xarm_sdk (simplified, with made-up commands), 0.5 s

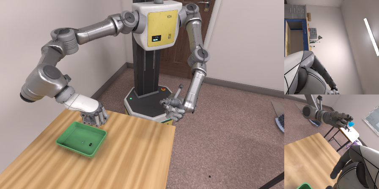R 619 -560 826, 10 -1 -99, 48 87 4, 7, tips 17 34 122, 18 68 124, 7 47 80, -11 43 72. L 700 -312 904, 6 -79 61, -100 -7 0, 0, tips 17 -40 134, 17 -62 135, 7 -49 68, -11 -47 60. Camera 1016 -536 1273, -70 30 -64, 40 92 -1
right.set_servo_cartesian([619.1, -560.4, 826.0, 177.9, 5.4, 150.9])
right.set_gripper_position(60)
right.move_thumb(17.0, 33.9, 121.9)
right.move_index(18.0, 68.3, 124.0)
right.move_middle(7.1, 46.5, 79.5)
right.move_ring(-10.7, 43.1, 71.5)
left.set_servo_cartesian([699.9, -312.1, 903.8, 0.1, -52.1, 93.9])
left.set_gripper_position(0)
left.move_thumb(16.8, -39.6, 133.7)
left.move_index(17.3, -62.1, 135.0)
left.move_middle(7.3, -48.8, 67.8)
left.move_ring(-10.8, -47.0, 60.3)

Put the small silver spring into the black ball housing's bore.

right.set_servo_cartesian([589.8, -644.6, 776.0, 178.6, 3.3, 139.5])
right.set_gripper_position(42)
right.move_thumb(17.0, 35.4, 121.9)
right.move_index(18.5, 65.9, 123.5)
right.move_middle(7.1, 46.5, 79.3)
right.move_ring(-10.7, 44.1, 71.5)
left.set_servo_cartesian([700.0, -312.0, 903.7, 0.1, -52.0, 93.9])
left.move_thumb(20.3, -74.5, 116.8)
left.move_index(24.2, -28.1, 116.0)
left.move_middle(7.2, -48.8, 67.6)
left.move_ring(-10.8, -46.4, 60.4)
